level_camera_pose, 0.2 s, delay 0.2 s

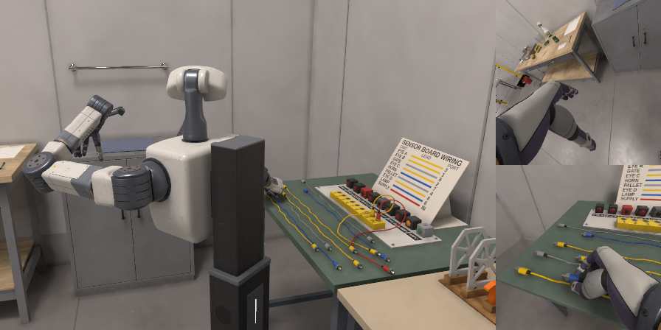R 108 689 1851, -16 79 59, 96 0 27, 2, tips 16 34 123, 16 59 125, 7 44 63, -10 41 57, -22 41 51. L -591 432 1555, 0 100 0, 80 0 -59, 96, tips 15 12 123, 21 -106 124, 4 -106 125, -13 -107 122, -28 -104 102. Base. Camera 710, 0 29 96, 100 0 0
R527672713484579559596500527002t500500500i500500500m500500500r500500500l500500500 L352608639500600500580500441096t500500500i500500500m500500500r500500500l500500500 B500500500

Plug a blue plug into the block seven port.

R532656710488588546596498529000t500505499i501495499r499502499
